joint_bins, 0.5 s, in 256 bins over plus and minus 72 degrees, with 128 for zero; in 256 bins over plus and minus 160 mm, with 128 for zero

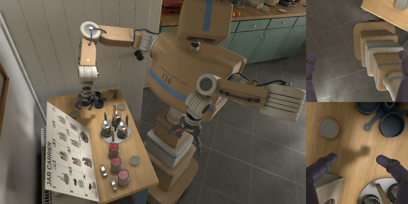R joints 108 33 -131 98 -75 6 -13, 374 -391 111, -9 -29 -95, -96 29 0, 63, tips 0 -40 146, 0 39 146. L joints 132 29 -107 129 -70 30 -80, 294 196 273, 0 0 -100, 0 -100 0, 126, tips 0 75 146, 0 -74 147. Torso joints 532. Base. Camera 776 350 955, -58 -41 -70, -65 75 10

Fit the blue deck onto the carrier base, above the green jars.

128 129 128 128 128 128 128 125 128 128 128 128 128 128 128 127 128 128 128 128 129 255 128 128 128 128 128 128 128 144 220 112
